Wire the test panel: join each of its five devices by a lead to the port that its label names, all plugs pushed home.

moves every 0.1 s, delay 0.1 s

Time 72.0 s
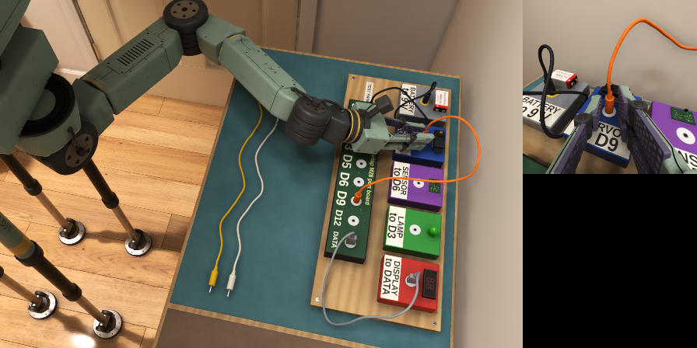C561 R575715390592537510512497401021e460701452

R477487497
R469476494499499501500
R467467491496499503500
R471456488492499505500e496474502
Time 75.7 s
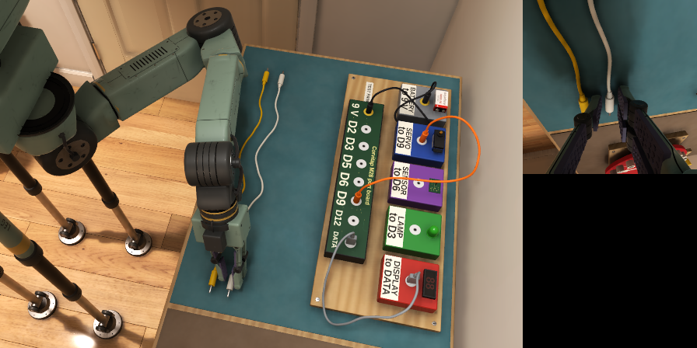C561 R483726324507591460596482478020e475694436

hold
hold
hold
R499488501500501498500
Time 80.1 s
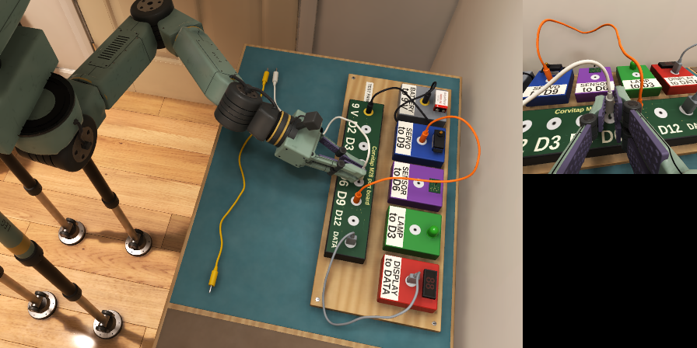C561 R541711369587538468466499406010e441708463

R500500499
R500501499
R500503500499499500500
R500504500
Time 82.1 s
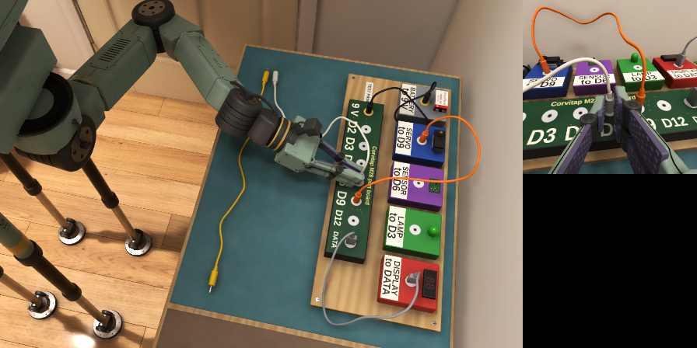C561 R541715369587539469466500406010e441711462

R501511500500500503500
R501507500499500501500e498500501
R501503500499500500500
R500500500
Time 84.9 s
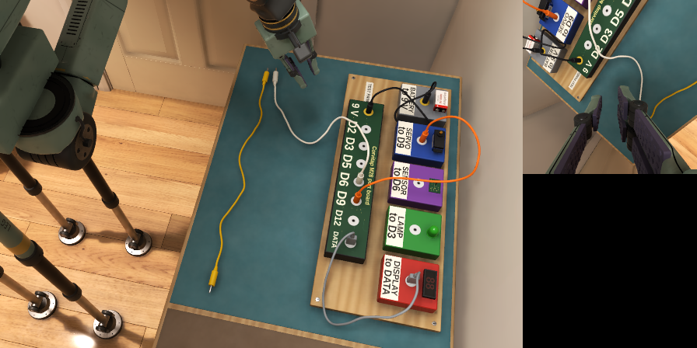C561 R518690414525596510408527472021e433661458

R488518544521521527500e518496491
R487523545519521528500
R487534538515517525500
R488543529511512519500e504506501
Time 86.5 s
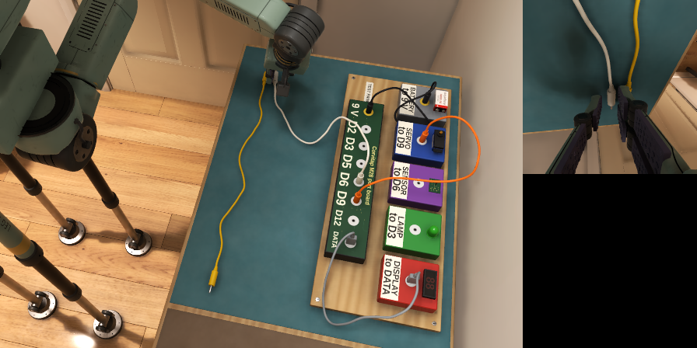C561 R508725437488591539402483511021e437667459

R499505500
hold
hold
hold
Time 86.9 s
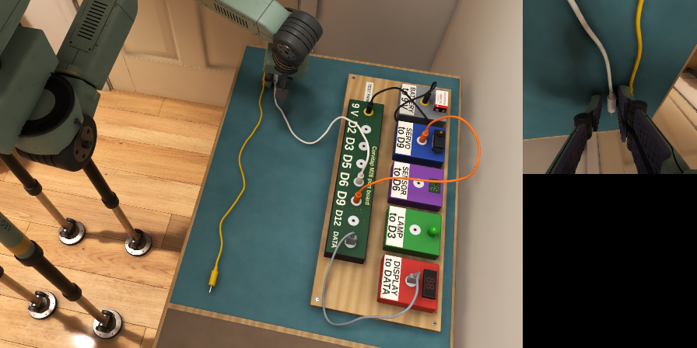C561 R507726437488591539402483511021e437667459

R499502500500500500479
R497503501500499500500
R497503501
hold
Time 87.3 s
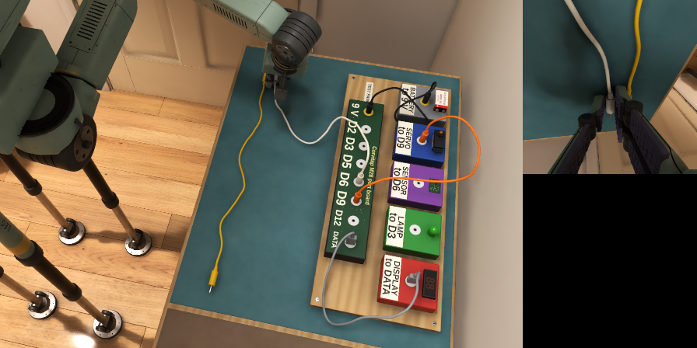C561 R507726437488591539402483510011e437667459

hold
hold
R500489501499500499500
R501474500498499498500
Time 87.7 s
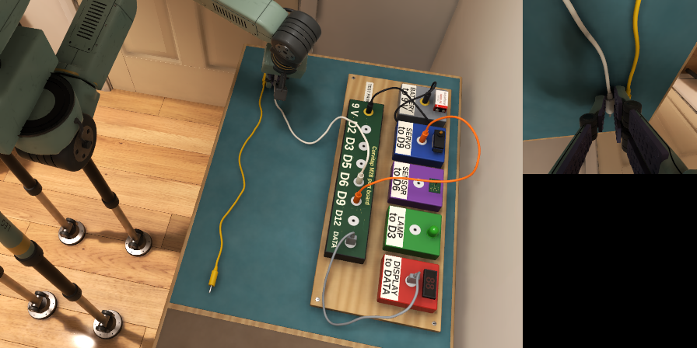C561 R507725437488592538402483510010e436667459

R506460495495496494500
R514454487490493490500
R528458475482488485500
R541465464476484480500
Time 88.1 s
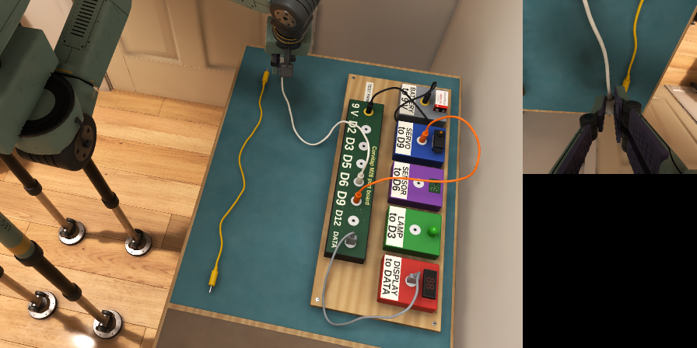C561 R513707431499598522400499500010e435663458

R548471458472483478500
R550474455470482478500
R551478454468482480500
R552481454467483481500
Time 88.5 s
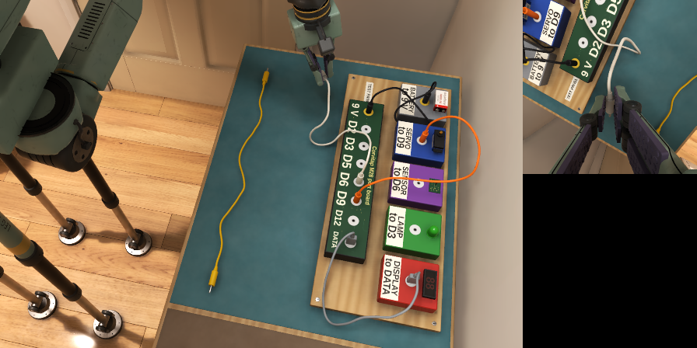C561 R531696414524596487406520473010e439667458

R553485454466484482500
R554488453464485482500
R555492451463486484500
R552498453463487486500
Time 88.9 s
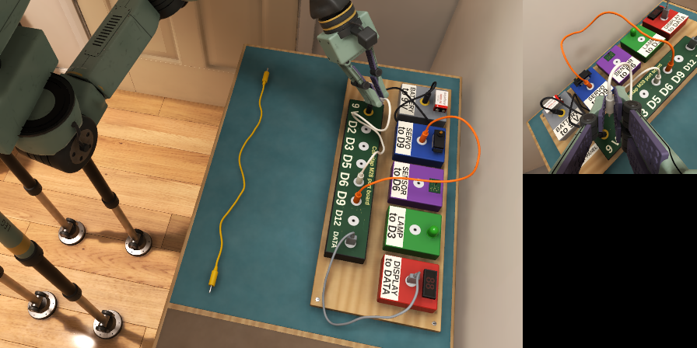C561 R557689391555566449423516438010e449687458

R543513461469490489500
R533529470476493492500
R519541482486496495500
R506544491494498497500
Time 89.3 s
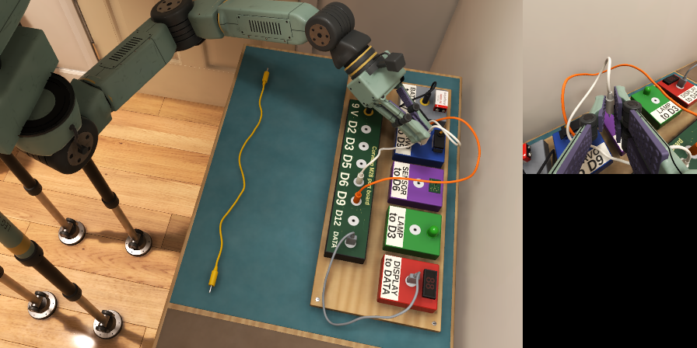C561 R571700378567539437431500427010e454707456

R500536488
R499523480
R499510478
R499503482
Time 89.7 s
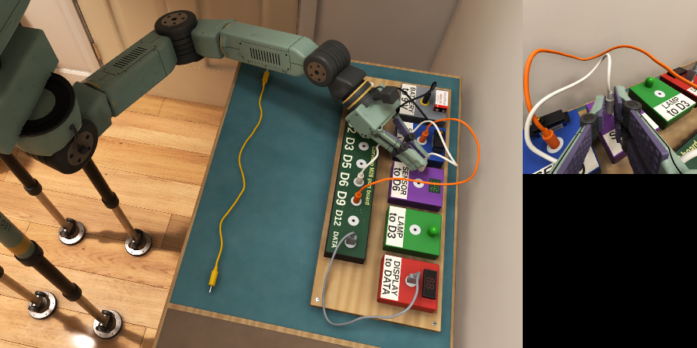C561 R571710371568537437432500427010e454713455

R500501490
R500500497
hold
hold
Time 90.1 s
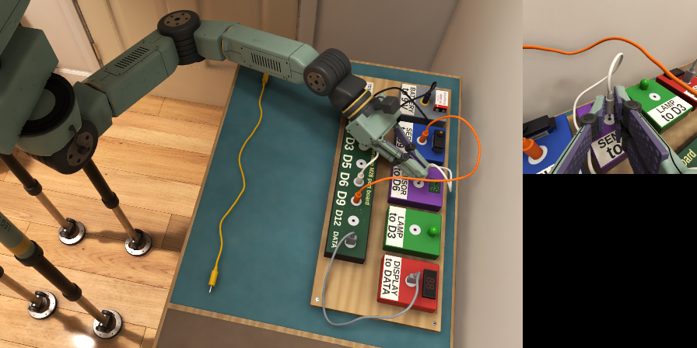C561 R571710369568537437432500427010e455712454

hold
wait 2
R500501500500500501500
R501503501499500502500
R501504501
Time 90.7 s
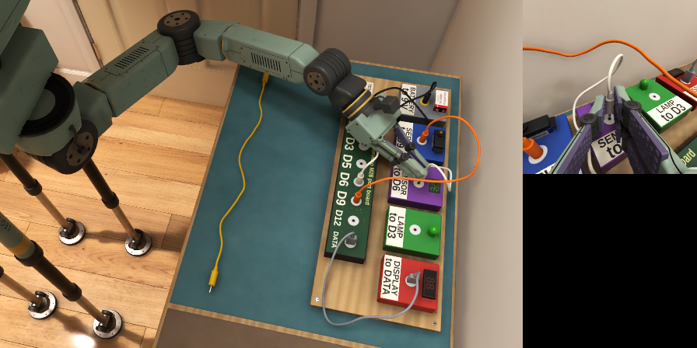C561 R571711369568538437432499427010e456712454

R500504500
R500504499
R500504500
R500504500501500500500
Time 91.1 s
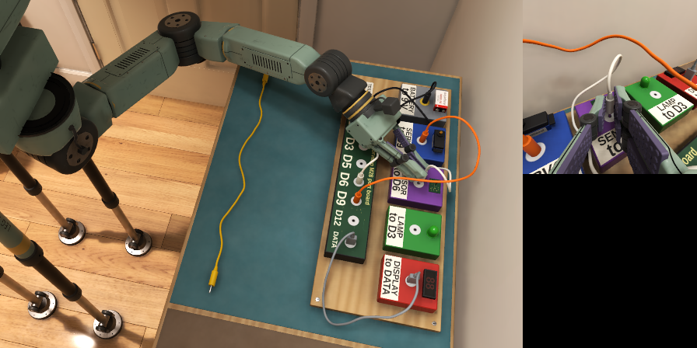C561 R571712369567538436432498427010e456713454

R500505500
R500504500501500501500
hold
hold
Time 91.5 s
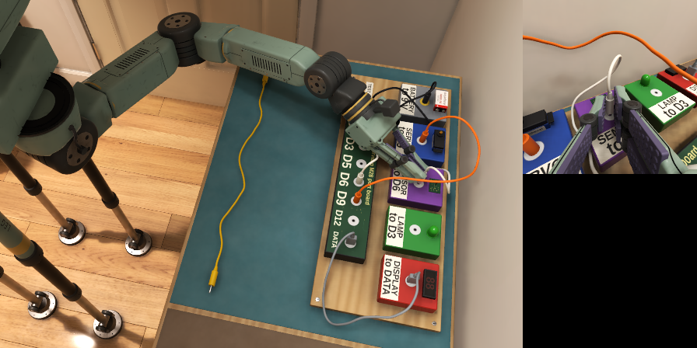C561 R571713369567538437432499427010e455713454

hold
R500505500
R500509500
R500511500501500502500
R501513500503500503500
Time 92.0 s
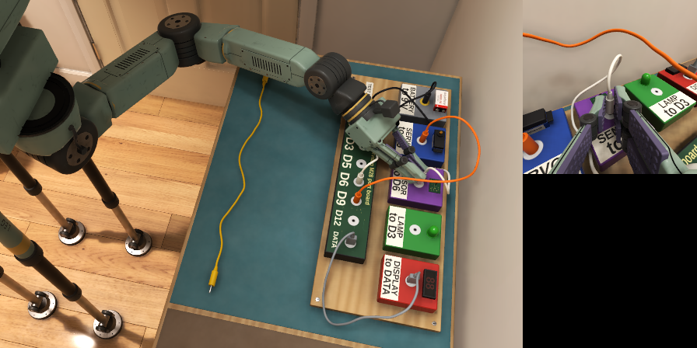C561 R571714369568537436432499427010e455714454

R501515499503500504500
R501515499503500504500
R501516499
R501515499
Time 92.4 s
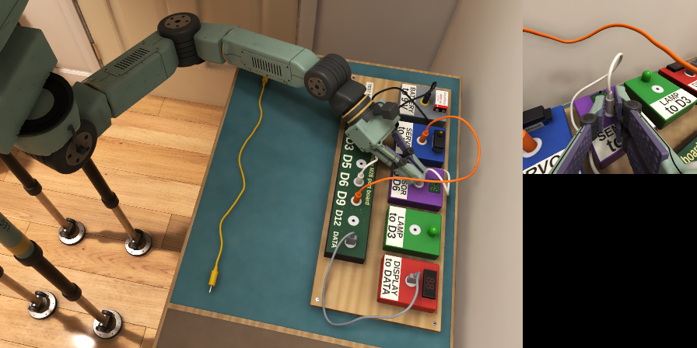C561 R571715369567539437432499427010e456713454

R501512500501500503500
R501507500500500501500
R501504500500500500500
R501501500500500500500
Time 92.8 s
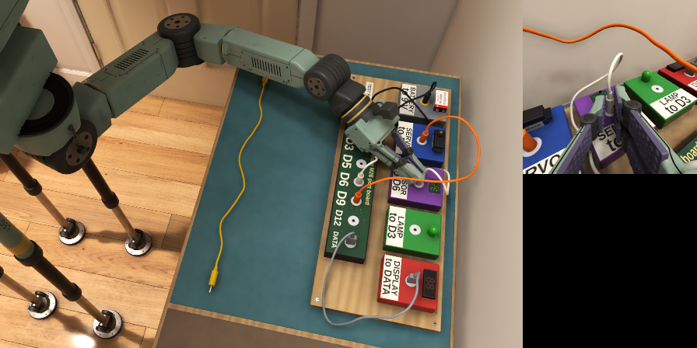C561 R571715369567538437432499427010e455714454

R501500500
hold
hold
R501500500499500500511
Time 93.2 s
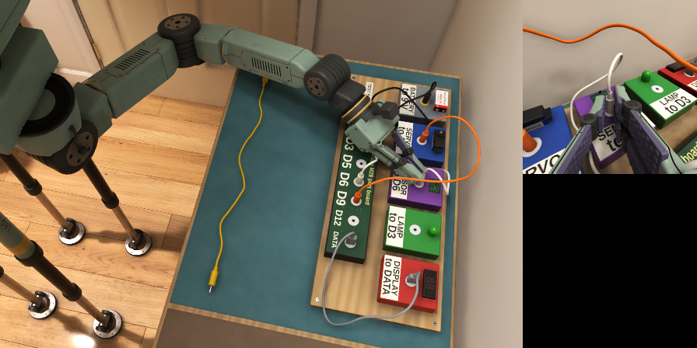C561 R571715369567538437432499427010e455714454

hold
hold
hold
hold
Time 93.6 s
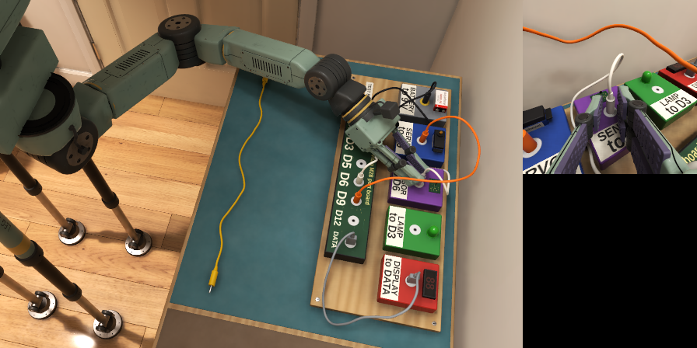C561 R571715369567538436432498427021e455715454

hold
R495497504
R486492512
R479482519502500500500
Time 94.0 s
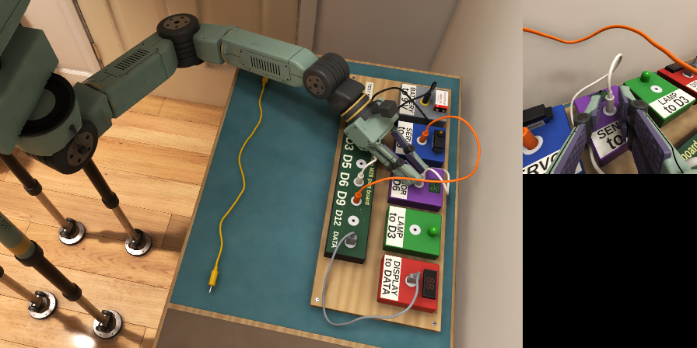C561 R570714370567538436432498427021e454714454

R476471522504500500500
R476460522508501501500
R480450519513503502500
R479450521521506505500
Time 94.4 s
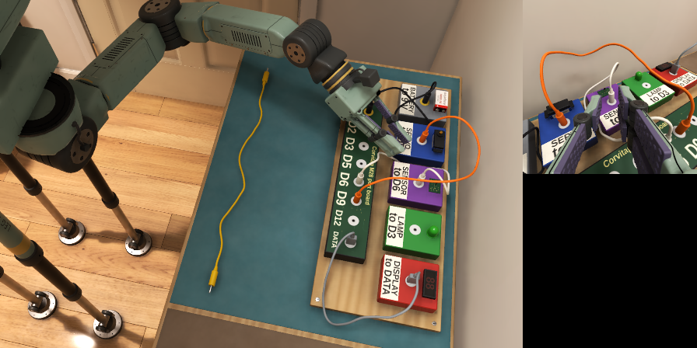C561 R560700380567544440431504427021e446707460

R471463528530510508500
R463479536535513510500
R459491541537515512500
R457501543537517515500
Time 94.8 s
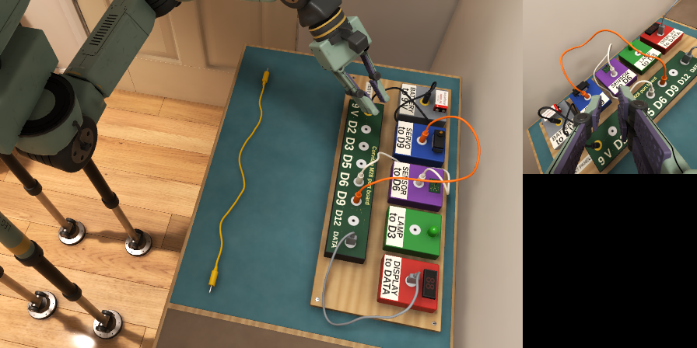C561 R544687396549578461418527450021e442677460

R457506543535518516500
R456509545535519518500
R455513546534520520500
R454517547533520522500e493482495
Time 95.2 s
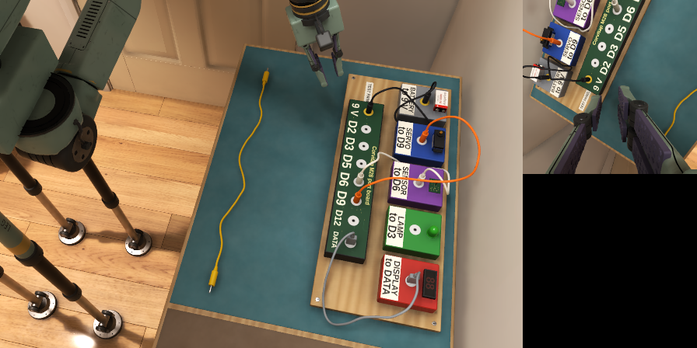C561 R525691415521598498403521490021e438663457

R454519547530520523500e495495500
R457527542526518522500e493502504
R462539535521515520500
R472543524514510514500e489504506
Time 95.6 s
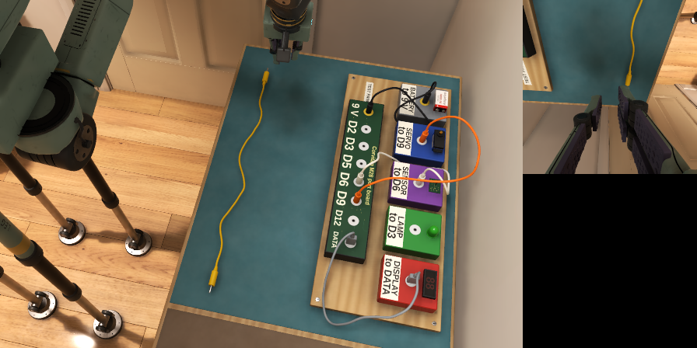C561 R507702433497594534402490519021e433663459

R484540512507504507500e491504505
R492529504
R497514500
hold
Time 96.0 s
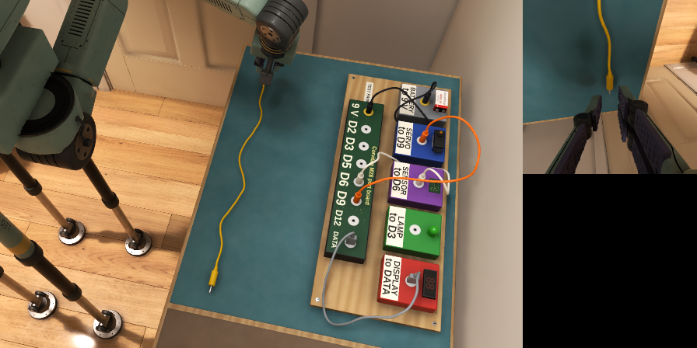C561 R503715437493591540404483521021e431664460

hold
R499508501500501500500
R498517501
R496522501
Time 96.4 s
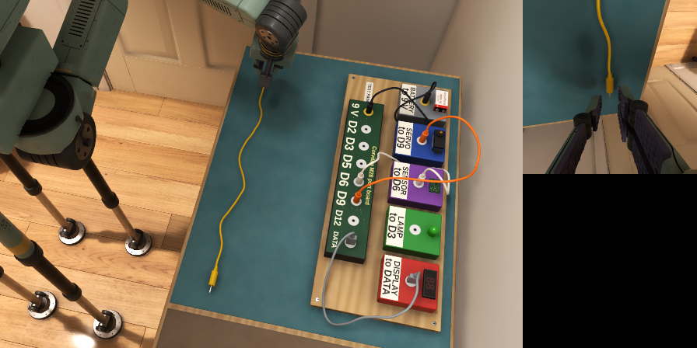C561 R502718437493591540404483522021e431666461

R496522501
R497517501
R498510500
R499504500
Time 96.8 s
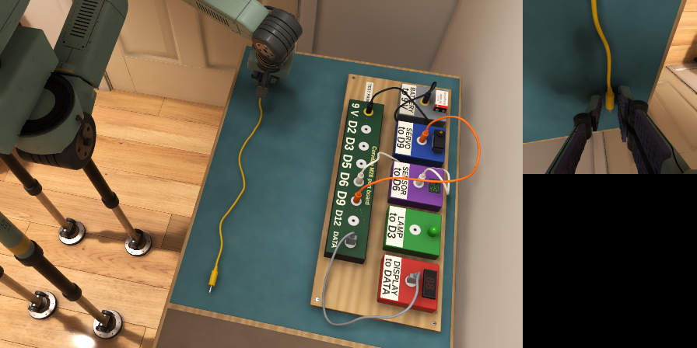C561 R501726437493591540404483522021e430669463

hold
hold
R500502500500499500479
R499504500
hold
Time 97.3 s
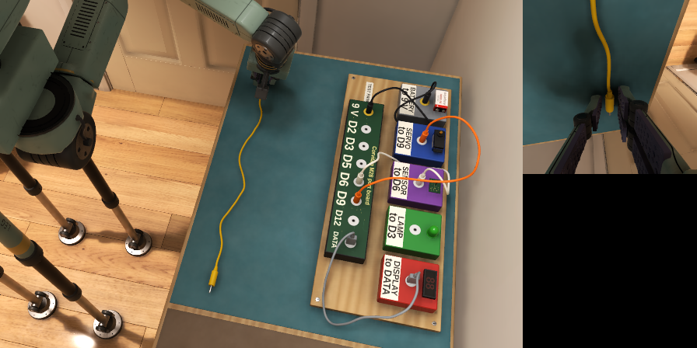C561 R501726437493591540404483521018e430670463

R500503499500500501500
hold
hold
R502489499499499497500
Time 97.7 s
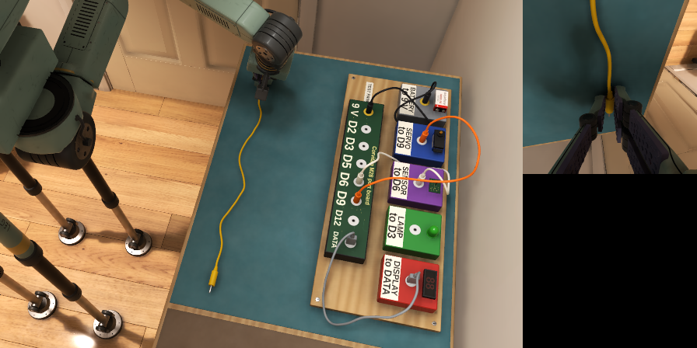C561 R500726437491591540404482521011e430669463

R503476497497496494500
R508467490492490487500
R516467482486484480500
R522475476481480475500
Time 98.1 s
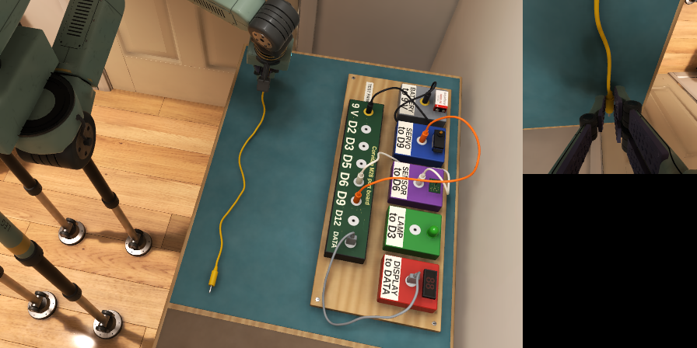C561 R503716434501595532401497512011e426668463

R525484473478478474500
R527489470475477474500
R527490470474478475500
R527489469473479476500
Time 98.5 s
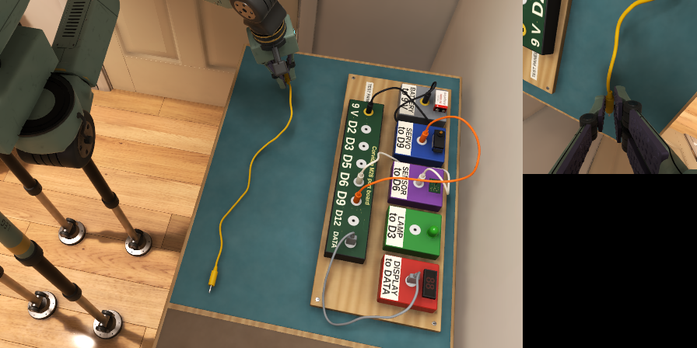C561 R514709422531595504409531474011e421677467

R528489469471479478500
R528490469469480479500
R528491468468481480500
R528491468467483481500
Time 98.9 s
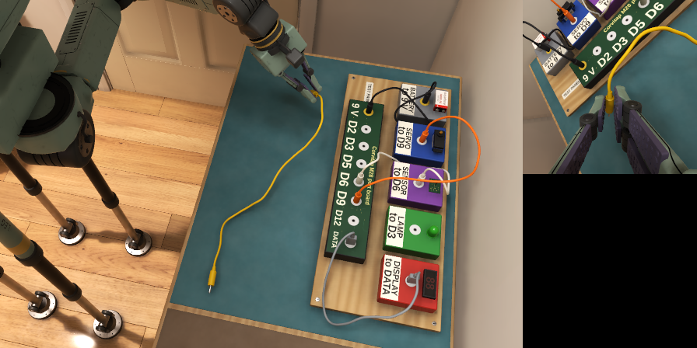C561 R524705410558580483431536437011e420688470

R528493468466485482500e508556498
R527504470467487484500e510565493
R523515473471490487500
R520522479482494491500
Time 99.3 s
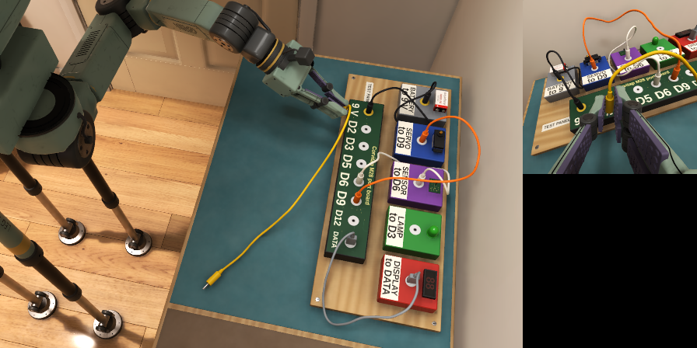C561 R537703395582546465458508410011e424718467

R517523488494498496500
R516516491
R515506493
R509501496
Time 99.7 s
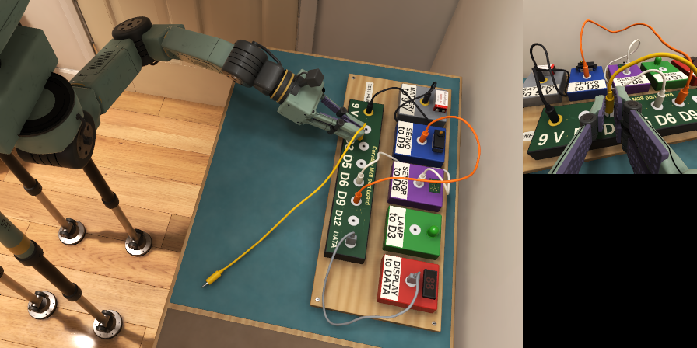C561 R544711390585537464461500408011e427726464

hold
hold
hold
hold
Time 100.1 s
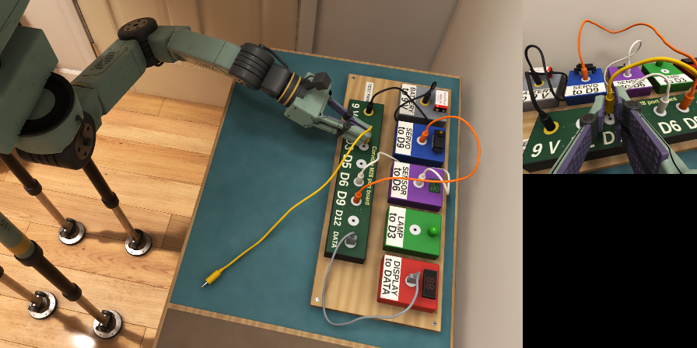C561 R546711389585538464461500408011e430725463

hold
hold
hold
R500501500497499501500
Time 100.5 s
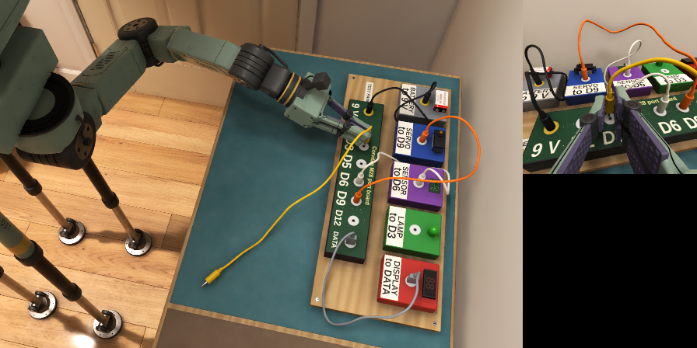C561 R546711389585538464461500408011e430725463

R499502500495498502500
R499503500
R500504500499499501500
R500504500
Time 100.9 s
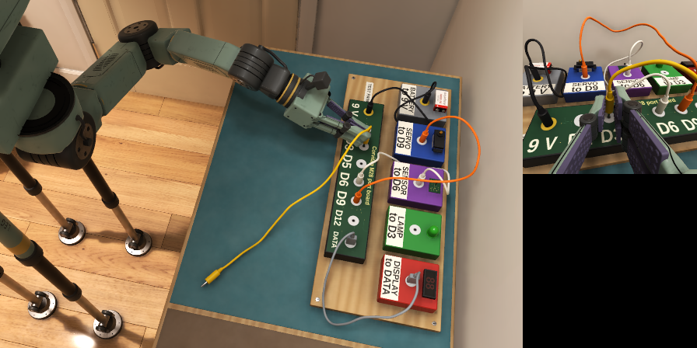C561 R546712389585538464463496407011e430727463

R500504500
R500504500
R500505500500500501500
hold
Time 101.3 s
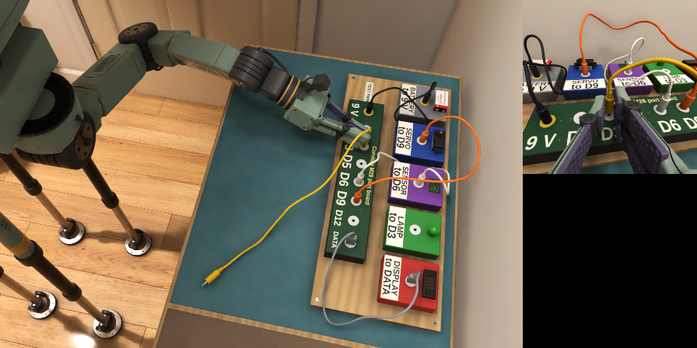C561 R546713389585538464463495407010e429728463

hold
hold
R500506500
R500509500
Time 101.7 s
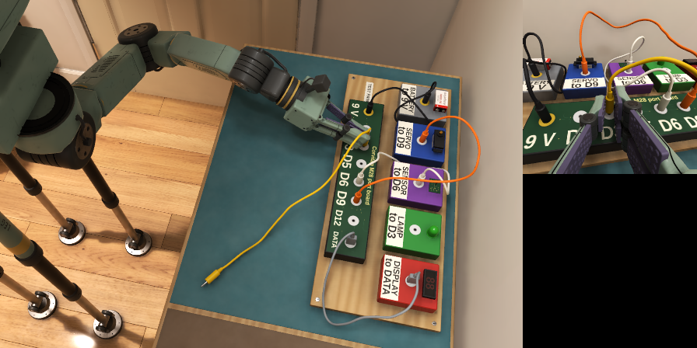C561 R546714389585538464463495407010e429729462

R501511499501500503500
R501513499
R501515499502500505500
R501515500502501505500
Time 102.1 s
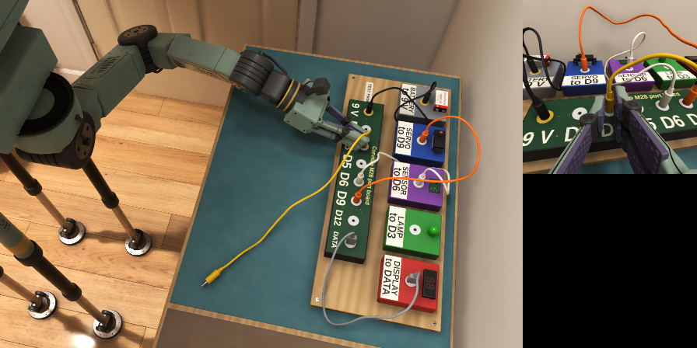C561 R546715389585538464463496407011e429730462

R502516499
R502515500
R501511500500499504500
R501507500499499502500
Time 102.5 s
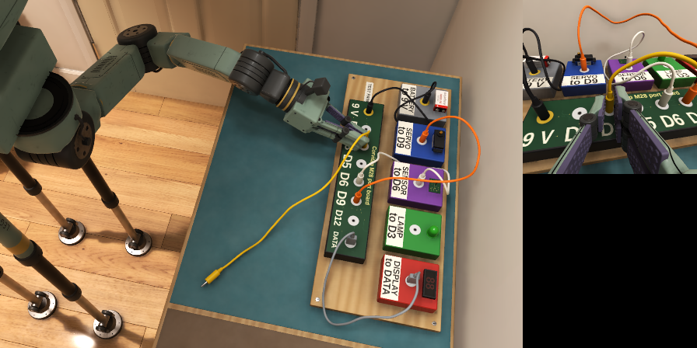C561 R546716389585539464462496407011e429729462

R501504500499500501500
R501501500500500500500
R501500500e499497502
hold
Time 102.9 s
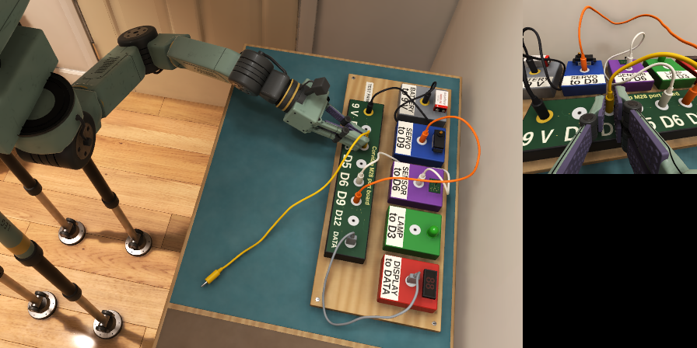C561 R546716389585538464463495407011e429730462

hold
R500500500500500500510
hold
hold
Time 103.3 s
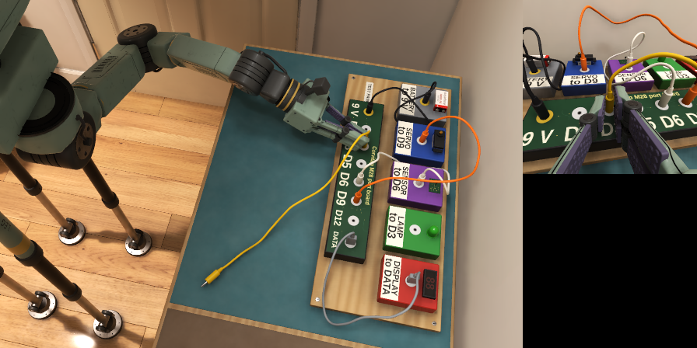C561 R546716389585538464463495407012e429729463

hold
R499499501
R489494504
R479487508
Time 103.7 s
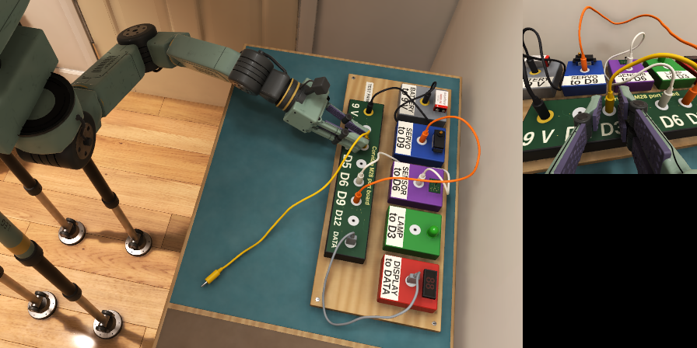C561 R545715390585538464463495407021e429729463

R471476509499500501500
R470466505497500504500
R475454496495499509500e503456511
R479448485493498515500e520439508
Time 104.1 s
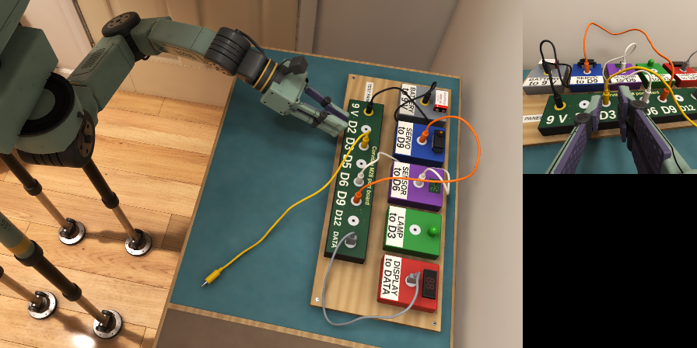C561 R532700392583542463464489407021e422718468

R474457470490496523500e528430502
R465471459488493530500
R458486452488490535500
R455497449488489537500
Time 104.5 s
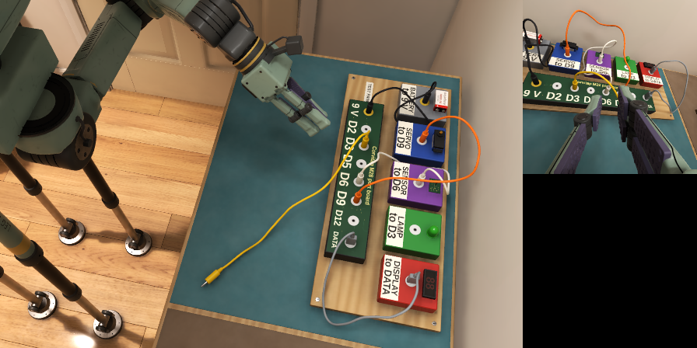C561 R517687376563567462484463408021e435689466

R453504447489487538500
R453508448492486537500
R453511447494486537500
R454514449495486535500
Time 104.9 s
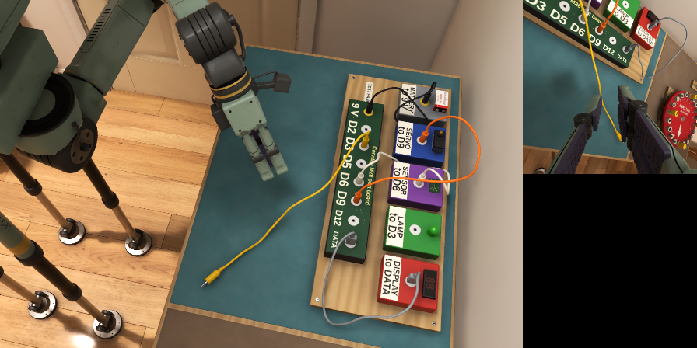C561 R499689357532587462521455413021e444673458

R455518451497486534500
R456522451498486533500e537493469
R464532456499487528500e540511473
R475542464500490522500e532516479
